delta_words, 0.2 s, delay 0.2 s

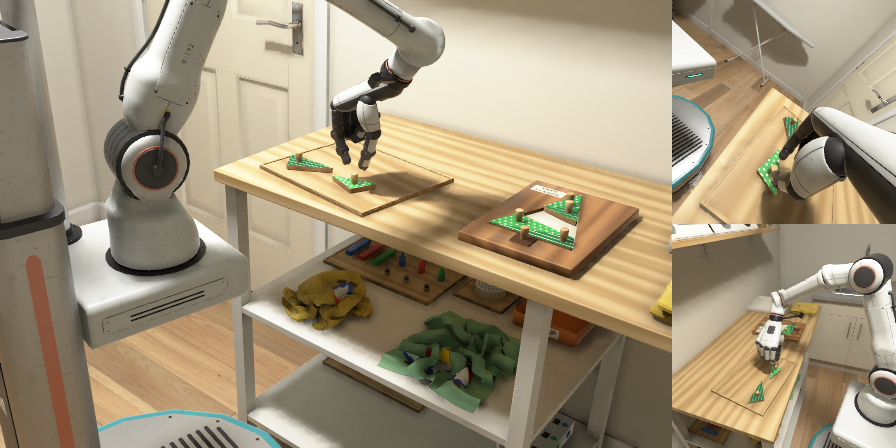R 47 561 1451, 0 100 -1, -75 1 67, 10, tips 21 44 177, 22 89 179, 9 62 105, -14 57 94, -30 55 85. Camera 639, 1 44 90, 100 -1 0

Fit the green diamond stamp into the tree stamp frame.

R left 1 down 5 away 1 tipaway 0 open 1t500500500i500500500m499500500r500500499l500500500
